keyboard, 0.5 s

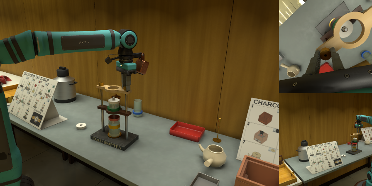R -60 302 991, 0 100 0, -54 0 84, 26. Base. Camera 610, 0 32 95, 100 -1 0

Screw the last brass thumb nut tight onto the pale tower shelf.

> e59 x26
